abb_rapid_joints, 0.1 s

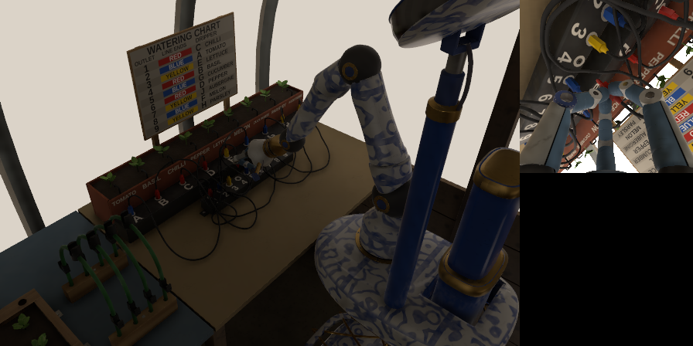R joints 6 21 9 133 -3 -24 -3, 580 37 119, 77 9 -63, 63 9 77, 2, tips 0 -4 143, 12 4 145, -10 4 145. Torso joints 489. Base. Camera -322 887 1037, 55 -57 -62, -73 -68 -1
MoveAbsJ [6.0,20.6,9.2,133.3,-2.9,-24.3,-3.3], vmax, fine, tool0;
g_MoveTo 2.2;
Set_thumb [0.0,-4.0,142.8];
Set_index [12.5,3.9,145.2];
Set_middle [-9.5,3.6,145.5];
Set_torso [489.3];
Set_base [0.0,0.0,0.0];

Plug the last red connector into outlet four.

MoveAbsJ [1.1,26.5,6.2,133.1,5.7,-31.3,-5.9], vmax, fine, tool0;
g_MoveTo 0.0;
Set_thumb [0.0,3.8,138.0];
Set_index [-5.8,-3.3,133.9];
Set_middle [9.1,-5.0,132.9];
Set_base [-0.1,0.0,0.0];
